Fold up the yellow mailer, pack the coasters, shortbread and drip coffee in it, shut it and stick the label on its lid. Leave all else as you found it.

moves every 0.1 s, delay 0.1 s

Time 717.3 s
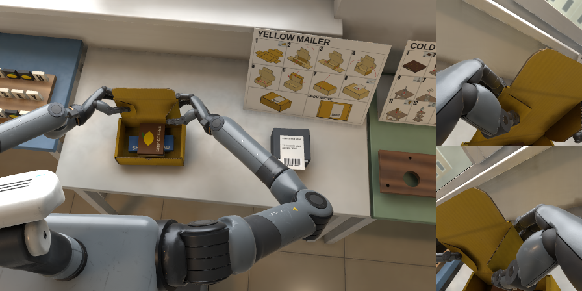C568 R463786390409540501501501600044t517512624i526572625m506572625r485573621e549729297 L429784396591540496496500400002t516467623i524449624m506449623r487448619e330724315

R513500497t500510499i500495499m500498499r501494500e503501491
R518500498t500511499i500494499m500497499r500499500e504501489
R522500499t500510498i499493498m500496499r500499500e503503487
R527501499t501509499i499493499m500496500r500499500e502503486
R533501500t500498501i500502500m500502501r500502500e502503486
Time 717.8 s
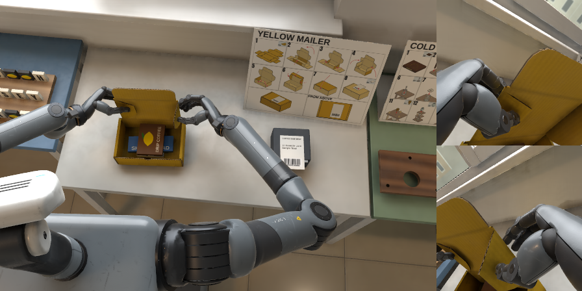C568 R472786389409540501501501600028t517525623i526569624m506570624r485570621e550731292 L429784395591540496496500400002t516467623i524449624m506449623r487448619e330724315

R533495502e504500489
R529487504e506494493
R521476505i500502500m500501500e510485497
R510466505e513477500
R499461505502500499500e513473502
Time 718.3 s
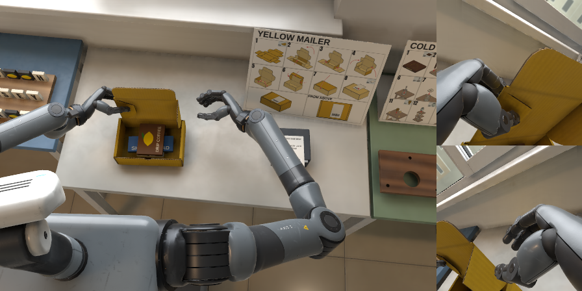C568 R487778391408540501502501600034t517522624i526572624m506572625r485572621e554728287 L429784396591540496496500400002t516467622i524449624m506449623r487448619e330724315

R490462504504500497500
R481466504507500495500
R471470504510501493500
R474478503509501493500
R488490502
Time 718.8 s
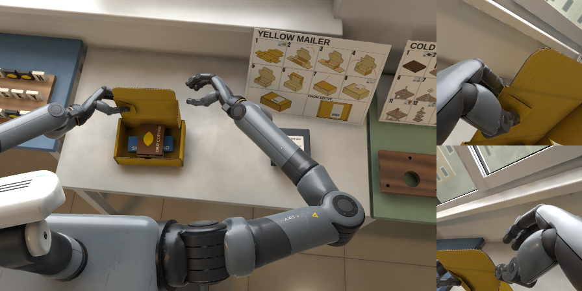C568 R478760393412548507502488599034t517522624i526572624m506572625r485572621e559711291 L429784396591540496496500400002t516467622i524449624m506449623r487448619e330724315

hold
hold
hold
R499500500
R498500500t500504500i500498500m500497500r500497500
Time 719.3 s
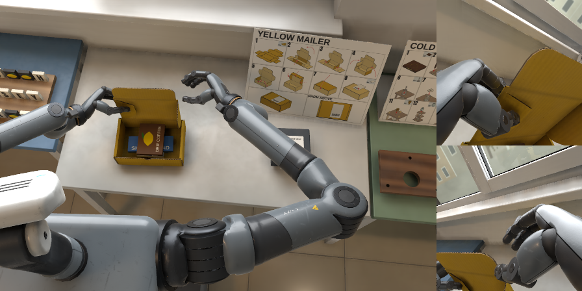C568 R477759393413549508502486599034t517522624i526572624m506572625r485572621e560706294 L429784396591540496496500400002t516467622i524449624m506449623r487448619e330724315

R491502500t500506500i500496500m500495500r500495500
R483504500t500506500m500495500
R480504500t500505500i500496500m500495500r500495500
R480505501t500504500i500496500m500495500r500495500
R480505501t500505500i500496500m500495500r500495500
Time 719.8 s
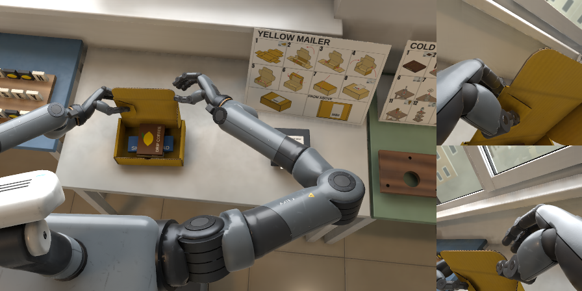C568 R469760393413549508502486599022t517528624i525567624m506566625r486566621e558702301 L429784396591540496496500400002t516467622i524449624m506449623r487448619e330724315

R481505500t500505500i500496500m500495500r500495500
R481505500t500505500i500496500m500495500r500495500
R482504500t500505500i500496500m500495500r500495500
R489503500t500505500i500496500m500495500r500495500
Rt500505500i500496500m500494500r500495500
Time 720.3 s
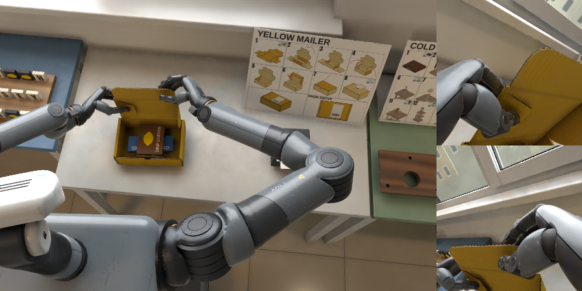C568 R459763393413549509502486599008t517535624i525561624m506558625r486559621e554698311 L429784396591540496496500400002t516467623i524449624m506449623r487448619e330724315

Rt500505500i500496500m500500499r500495500
Rt500505499i500495500m500501499r500495500
Ri500495500
Rt500505498i500498499m500497500r500499499
Rt501512495i500494497m500494499r500497499
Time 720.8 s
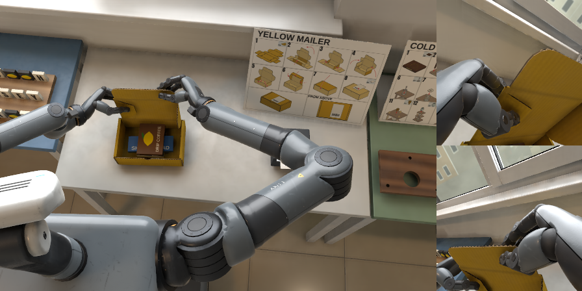C568 R459763393413549509502486599001t517540624i524557625m506557624r487553622e553698312 L429784395591540496496500400002t516467623i524449624m506449623r487448619e330724315

R499501499501500500500t502520492i499490496m500493498r500496498
R499501493508500500500t502520492i499489496m500494497r500497499
R499502487515500500500m500494497r500496498 Lt503470487i499515492
R500503486517501500500i499489495
R500504488518501500500
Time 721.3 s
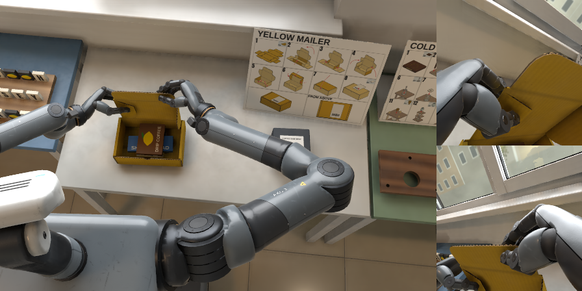C568 R459763390414548516502472596000t517542623i524557625m506555624r487553621e555703307 L429784395591540496496500400002t516468623i524450623m506449623r487448619e330724315

R499505490519500500500r500497499e500530481 Li499513493
R499506491518500500500e498527484
R500507491518500500500
R500508491518500500500
R500510492518500500500t502516493i499485494m500493497
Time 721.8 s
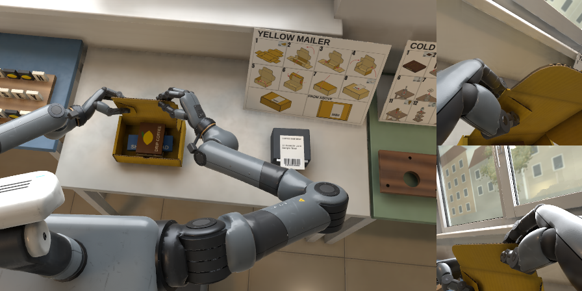C568 R459765386414540532502440580000t518544623i525560625m506555624r487551620e555717299 L429784395591541496495500400002t515468623i524451623m506449623r487447620e330724314

R500511493518500500500 Lt505469487i499512495
R500513494518500500500
R500514494518500499500
R500515495518500499500
R501516497517500499500t500515493
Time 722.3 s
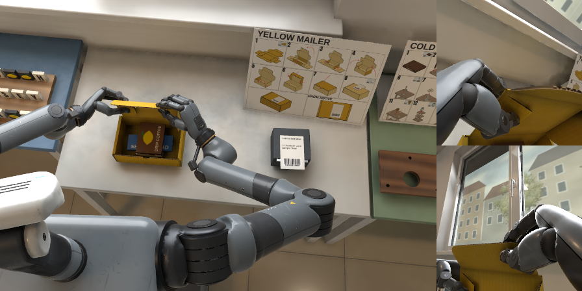C568 R458768382414527544502416554000t518544622i525560625m506556625r487552621e551726298 L429784395591540496495500400002t515468623i524450624m506449623r487446620e330724314

R501517498517500499500
R501517499517500499500
R501518500517500499500t500514494m500491496e481516511
R501518502517500499500
R501518503517500499500i499488496r501493497
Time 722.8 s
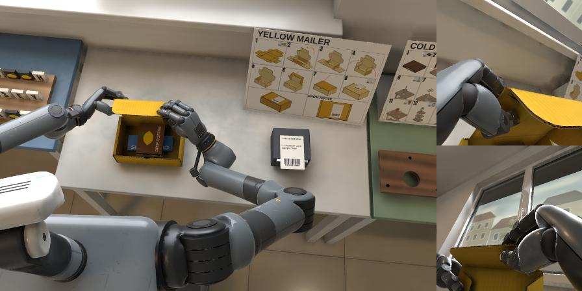C568 R458773381414511550501402522000t517543623i524558624m506557625r487556622e542735302 L429784395591540496496500400002t516467623i524450624m506449623r487447619e330724315

R500518503515500499500 Li499514493r500505497
R500513502508500500500
Rt502516493i499491496r501490496
hold
hold
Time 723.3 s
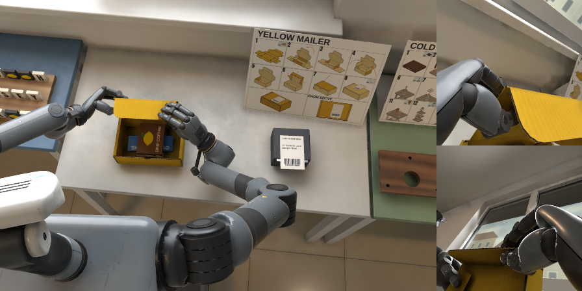C568 R458777382415501552501400502000t516542623i524555624m506557625r486559623e533741305 L429784395591540496496500400002t516467623i524449624m506449623r487448619e330724315

R498505500t501509497i500496499m500495498r500495498
R495506498497500499500t500501500i500500501m500499500r500500501
R493506496t500499500i500501500m500501500r500501500
R492505496497500500500t501498500i500502500m500501500r500500499
R491504496497500500500t501498500i500502499m500501499r500500499
R492504496497500500500t500497500i500502500m500501499r500500499
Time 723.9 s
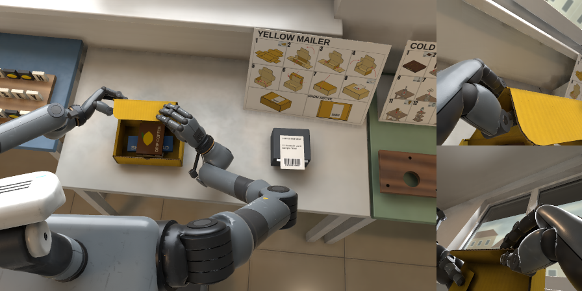C568 R457778380415502553500400504002t516540623i524557624m506561626r486563623e534742304 L428784395591540496496500400002t516467623i524450624m506449623r487448619e330724314

R494504496t500490500i501509500m500506498r500504498
R494504496498500500500t500484500i502517500m500512498r499508498
R493503496498500500500t501483500i502521499m500514498r499508498
R493502496498500500500m500513498r499509497
R494502496498500500500i500503500
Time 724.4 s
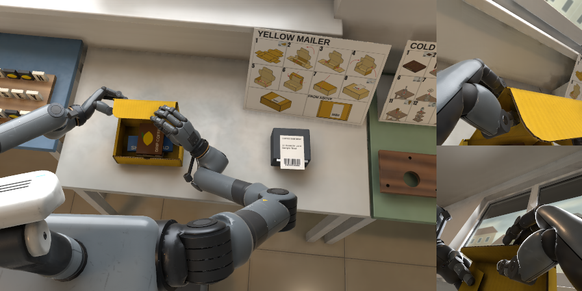C568 R453779378415503553501400508031t516526623i526574624m506574624r485574622e534743303 L428784395591540496496500400002t516467623i524449624m506449623r487448619e330724314

R495503496498500500500i500495501r500502498
R496504496m500499500r500498500
R497505497499500499500m500497501r500498500
R498506497m500495501r500497500
R498506497i500499500m500495501r500496500
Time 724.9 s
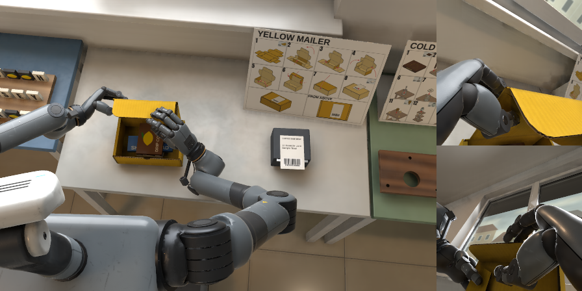C568 R451780376415505553500401510042t517520623i526575625m506581623r484581620e533744302 L428784395591540496496500400002t516467623i524449624m506449623r487448619e330724314

R498507498m500494501r501495501
R499506497499500500500m500494500r501493501
R499499494493500501500m500494500r501492501 Lt505470487r500504498
R500492490488500501500r501490500e520489490
R503489486487500500500m500497500r501491499
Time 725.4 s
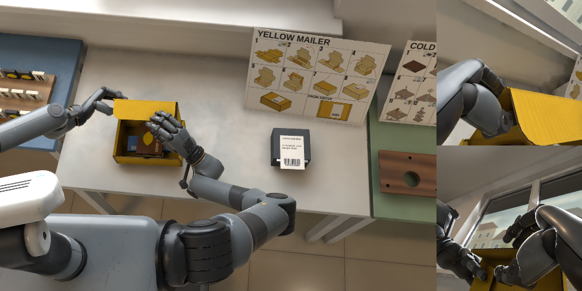C568 R450782374415507553501401514038t517520623i526574625m506575625r485579621e534744300 L428784395591540496496500400002t516468623i524450624m506449623r487448619e330724314

R506489482487500500500m500499500r501492499
R510489477488500501500m500501500r501493499
R513491475490500501500
R509494484r500501500
R503498495499500500500m500501500r500504500
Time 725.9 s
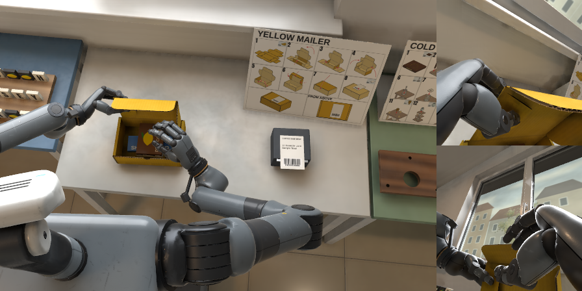C568 R454776363415518550501407536037t517520623i526574625m506573625r485569621e547735290 L428784396591540496496500400002t516467623i524449624m506449623r487448619e330724315

Rr500505500
R499500501
hold
hold
hold
R500500499
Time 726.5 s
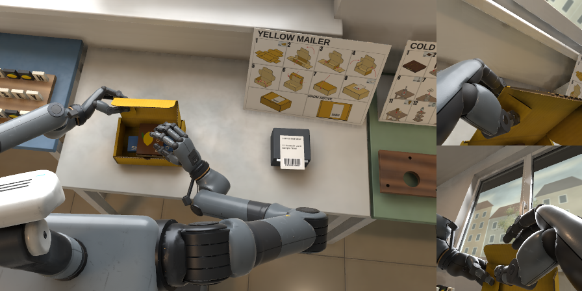C568 R455776361415519550501407537037t517520623i526574625m506574625r485574621e548734290 L428784396591540496496500400002t517467623i524449624m506449623r487448619e330724315

hold
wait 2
L500501499t502484495i500508497m500509495r500502499
L499501497t500499500i500501500m500501500r500501500
L499501497t500501500i500499500m500499500r500499500
L499501497t500501500i500498500m500499500r500498500
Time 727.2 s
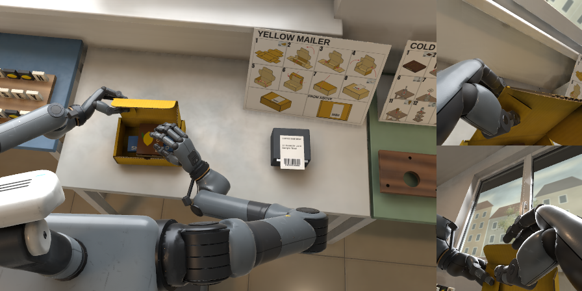C568 R455776361415519550501407537037t517520623i526574625m506574625r485574621e549734289 L428784395591540496496500400003t517468623i524448624m506448623r487447619e329724314

L498501497t500501499i500498499m500498499r500498500
L498500497t500502499i500497499m500498499r500497500
L498500497t500508500i501486500m500489500r499491500
R501496500499501500500 L499500497t500514501i502481500m500484500r498483501
R505480500497506498500 L499499498t500514501i502482501m500483500r499484501
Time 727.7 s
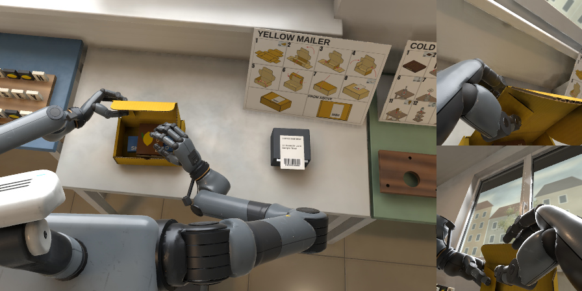C568 R455776361415519550501407537037t517520623i526574625m506574625r485574621e549734289 L428784393591541496496500400014t516473622i524443624m506443623r486442619e328724313

R507463500495511496500e521475483 L499499498501501500500t501512501i501491501m500489501
R504457503494512495500e521472483 L500499497t501507500m500496502
R498458508493512494500e514478488 L500500496t501503500i500501500m500500501
R491461516492510495500e507486498 L499500498t500500499r500500501
R484466522491508496500e501493510 L498500498t500498500
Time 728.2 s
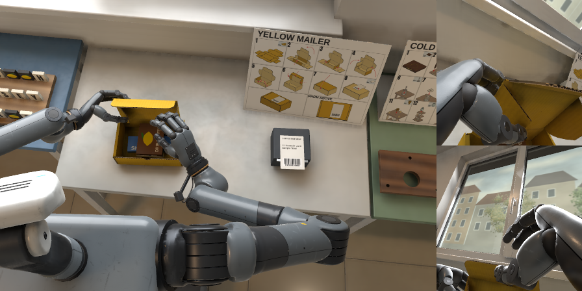C568 R457758364427530562502411546037t517520623i526574625m506574625r485574621e557724282 L427784392591541496495501400046t517489624i526426625m506426625r485426620e328724312

R481478526493507496500e495502519 L498500498t500496500
R481490527495505496500 L498500498t500496500
R482501529497504497500 L496500497t500495500
R482508529 L492500497t500496500
R482512530499502499500 L487500498
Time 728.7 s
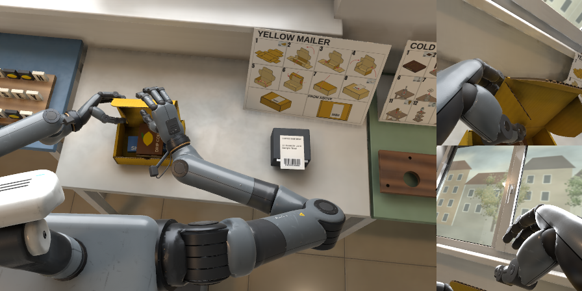C568 R446749380437541566502416555037t517520623i526574625m506574625r485574621e551728295 L425784390591541496495501400041t517485623i526427625m506427624r485426621e326724309

R482512530499503498500 L484500499t500495500
R481512530 L481501499t500491499i500505499m500502499r500503500
R483511528499502499500 L477501499t501482497i499510498m500505499
R490507517 L471500501t501480495i499512497m500506498r501506500
L465499503t500505501i500496501m500498501r500498500
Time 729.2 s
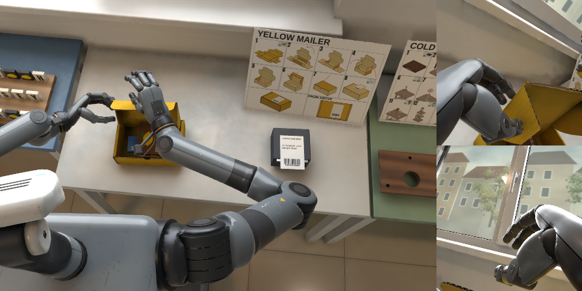C568 R436755396441544568503417556037t517520623i526574625m506574625r485574621e540735306 L415784390591541496496501400023t517471622i525434623m506430624r485429621e323726301

L462499507
L463501512500500501500t499514503
L478508519500500505500
L495515526500500510500e506490528
L509520530500500514500
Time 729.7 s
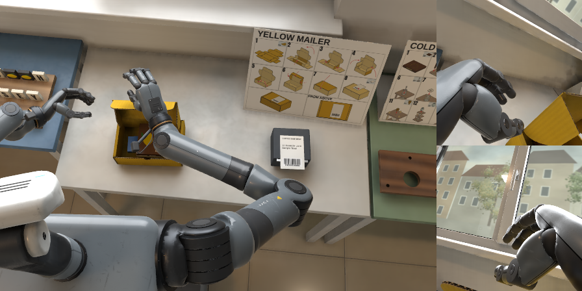C568 R436756395441544568503417556037t517520623i526574625m506574625r485574621e540735306 L398786395590544496496501400035t517479623i526427625m506427625r485427621e323728298

L516523530501500517500
L518523528501500517500
L516521526501500516500
L510515519501499512500
L503506509
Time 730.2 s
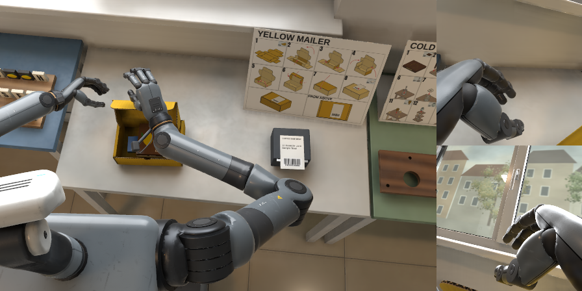C568 R436756396441544568503417556037t517520623i526574625m506574625r485574621e540735306 L406799411574567496494500400036t517479623i526427625m506427625r485426621e333718323

hold
hold
hold
hold
hold
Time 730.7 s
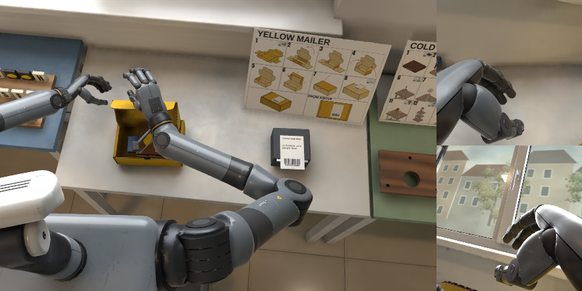C568 R436756396441544568503417556037t517520623i526574625m506574625r485574621e540735306 L406800413571571497496500400036t517479623i526427625m506427625r485426621e336714328

R501501501
hold
hold
hold
R500507495 Lt500496500i500504500m500504500r500504500
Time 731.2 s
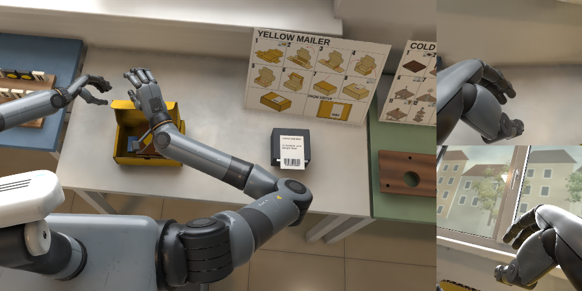C568 R436756396441544568503417556037t517520623i526574625m506574625r485574621e540735306 L406800413571571497496500400036t517479623i526427625m506427625r485426621e336714328

R499513489500499499500 Lt500495500i499506500m500505500r501506500
R498515485499500499500 Lt500495500m500505500
R498514484497502498500 Lt501491499i500505499m500503499
R497513481494505496500 Lt500499500i500501500m500502500
R497512478491507494500t500499501 L502500500t500495499i500504499m500502499
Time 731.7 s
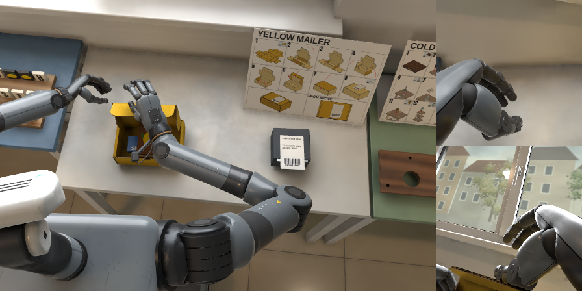C568 R436763389443548567502419559037t517520623i526574625m506574625r485574621e540737303 L406800413571571497496500400022t517472623i525434624m506433624r486432621e336714328

R497511477490508493500 L508503498t499502500i500499500m500500501
R497511477489508493500 L515506496
R498513478489507493500t500498500 L520508495500499500500t500503501
R499514480490506493500t500496500 L522508495
R498515483491506494500 L524507495m500500499
